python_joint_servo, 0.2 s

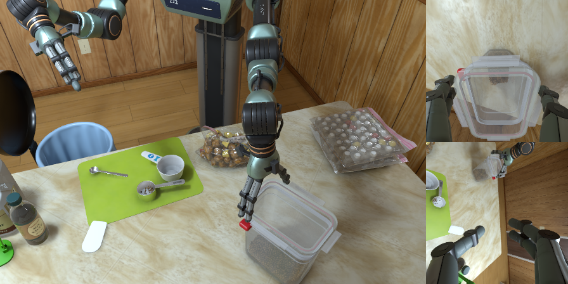R joints 63 -7 66 45 -92 -32, 716 -1 453, 35 77 -53, 40 39 83, 40, tips 0 -30 145, 12 28 146, -12 28 146. L joints 66 22 36 0 -95 -40, 674 506 235, 8 19 -98, -93 36 0, 126, tips 0 78 143, 12 -78 145, -12 -78 145. Torso joints 730. Camera 1221 633 974, -63 -32 -71, -45 89 0
right.servo_j([1.104, -0.115, 1.155, 0.781, -1.603, -0.553])
right.gripper.move(0.040)
right.move_thumb(0.000, -0.030, 0.145)
right.move_index(0.012, 0.028, 0.146)
right.move_middle(-0.012, 0.028, 0.146)
left.servo_j([1.151, 0.383, 0.624, -0.005, -1.657, -0.707])
left.gripper.move(0.126)
left.move_thumb(0.000, 0.078, 0.143)
left.move_index(0.012, -0.078, 0.145)
left.move_middle(-0.012, -0.078, 0.145)
torso.move(0.730)

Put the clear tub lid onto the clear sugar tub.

right.move_thumb(0.000, -0.029, 0.145)
left.servo_j([1.139, 0.384, 0.646, -0.001, -1.667, -0.705])
left.gripper.move(0.124)
left.move_thumb(0.000, 0.067, 0.148)
left.move_index(0.012, -0.070, 0.148)
left.move_middle(-0.012, -0.068, 0.148)
